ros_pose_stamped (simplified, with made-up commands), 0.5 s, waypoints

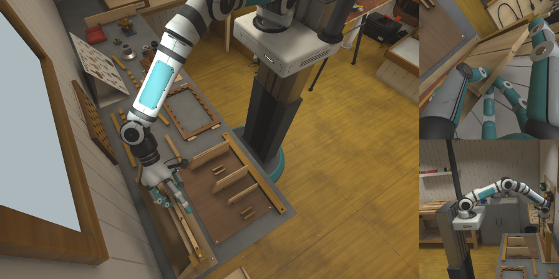R 701 365 306, 0 66 -75, 100 0 0, 7, tips 0 -13 145, 89 -29 145, 6 9 145, -7 9 145, -90 -29 145. Base. Camera 688 614 993, -25 -48 -84, -86 51 -3
pose: {position: {x: 0.7014, y: 0.3654, z: 0.3062}, orientation: {x: -0.661, y: -0.662, z: -0.249, w: 0.250}}
gripper: {position: 0.0068}
thumb: {thumb_x: 0.0000, thumb_y: -0.0125, thumb_z: 0.1454}
index: {index_x: 0.0892, index_y: -0.0292, index_z: 0.1454}
middle: {middle_x: 0.0061, middle_y: 0.0087, middle_z: 0.1455}
ring: {ring_x: -0.0067, ring_y: 0.0087, ring_z: 0.1454}
little: {little_x: -0.0898, little_y: -0.0289, little_z: 0.1453}
base: {forward: 0.0000, left: 0.0000, turn_left: 0.000}

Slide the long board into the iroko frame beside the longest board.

pose: {position: {x: 0.7007, y: 0.3650, z: 0.3006}, orientation: {x: -0.662, y: -0.662, z: -0.249, w: 0.250}}
gripper: {position: 0.0000}
thumb: {thumb_x: 0.0000, thumb_y: 0.0014, thumb_z: 0.1374}
index: {index_x: 0.0891, index_y: -0.0292, index_z: 0.1455}
middle: {middle_x: 0.0042, middle_y: -0.0003, middle_z: 0.1415}
ring: {ring_x: -0.0036, ring_y: -0.0014, ring_z: 0.1403}
little: {little_x: -0.0901, little_y: -0.0290, little_z: 0.1449}
base: {forward: 0.0000, left: 0.0001, turn_left: 0.000}
